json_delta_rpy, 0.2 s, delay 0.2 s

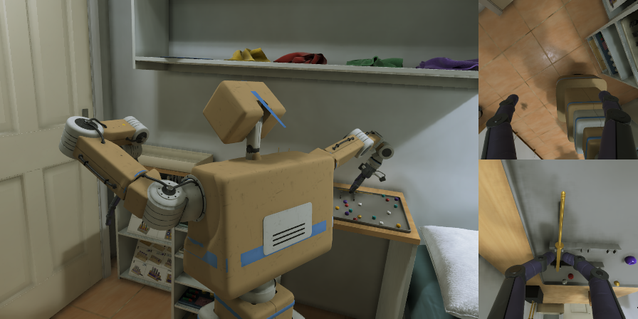R 145 -748 25, 41 24 -88, -50 87 0, 11, tips 0 -14 146, 0 14 146. L 409 216 32, 0 0 -100, 0 -100 0, 126, tips 0 75 146, 0 -74 147. Base. Camera -607 621 521, 73 -64 -25, -65 -76 5

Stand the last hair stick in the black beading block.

{"right": {"grip": 0.00, "thumb": {"thumb_x": 0.0, "thumb_y": 2.0, "thumb_z": 0.0}, "index": {"index_x": 0.0, "index_y": -1.7, "index_z": 0.0}}}
